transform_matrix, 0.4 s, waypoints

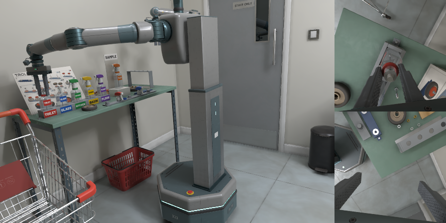R 512 -327 1217, 0 0 -100, 79 -61 0, 125. L 618 673 981, 0 0 -100, 85 53 0, 36. Base. Camera -887 1410 1222, 59 -76 -26, -80 -60 -8
right matrix: 0.609 0.793 0.002 0.512 0.793 -0.609 0.001 -0.327 0.002 0.001 -1.000 1.217; gripper: 0.125
left matrix: -0.531 0.847 0.002 0.618 0.847 0.531 0.002 0.673 0.000 0.003 -1.000 0.981; gripper: 0.036
base: 0.000 0.000 0.000

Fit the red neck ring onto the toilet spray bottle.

right matrix: 0.609 0.793 0.002 0.512 0.793 -0.609 0.002 -0.328 0.003 0.000 -1.000 1.217
left matrix: -0.529 0.849 -0.003 0.618 0.849 0.529 -0.004 0.673 -0.001 -0.005 -1.000 0.981; gripper: 0.048
base: 0.000 -0.001 0.000
